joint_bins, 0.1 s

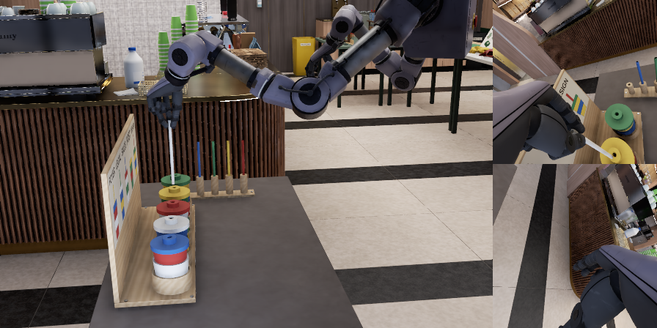R joints 15 32 132 -164 115 -171, 420 -300 335, -12 -29 -95, 99 -8 -10, 96, tips 15 -12 123, 26 105 124, 5 106 125, -16 106 122, -40 102 103. L joints 37 30 81 42 -86 -22, 619 446 318, 0 0 -100, -94 35 0, 1, tips 15 -37 124, 21 -52 126, 5 -55 125, -11 -40 64, -27 -38 58. Torso joints 594. Base. Camera -201 1726 670, 40 -86 -30, -91 -42 -2

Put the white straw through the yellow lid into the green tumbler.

128 128 128 128 128 128 255 128 128 128 128 128 128 128 128 128 128 128 128 128 128 128 127 128 128 128 128 128 1 128 128 128 128 128 128 128 128 128 128 128 128 128 128 128 128 128 128 128
